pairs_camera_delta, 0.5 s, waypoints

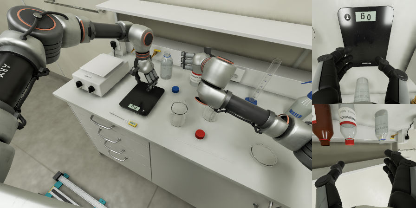R 177 -195 657, -3 -43 90, -100 2 -2, 100, tips 0 -59 145, 23 58 147, 0 58 147, -23 57 147. L -56 -103 760, 0 67 74, -83 -42 38, 55, tips 0 37 145, 23 -36 146, 0 -36 147, -23 -35 147. Base. Camera 594, 0 -68 -74

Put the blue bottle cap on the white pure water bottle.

R: position x=-2 y=-1 z=+2 rotation rx=-0.1 ry=+0.1 rz=-0.1 grip=+1 thumb thumb_x=+0 thumb_y=+0 thumb_z=+0 index index_x=+0 index_y=+0 index_z=+0 middle middle_x=+0 middle_y=+0 middle_z=+0 ring ring_x=+0 ring_y=+0 ring_z=+0 | L: position x=-2 y=+0 z=+3 rotation rx=-0.1 ry=+0.1 rz=-0.1 grip=+1 thumb thumb_x=+0 thumb_y=+0 thumb_z=+0 index index_x=+0 index_y=+0 index_z=+0 middle middle_x=+0 middle_y=+0 middle_z=+0 ring ring_x=+0 ring_y=+0 ring_z=+0 | base forward=+27 left=+106 turn_left=-13.6
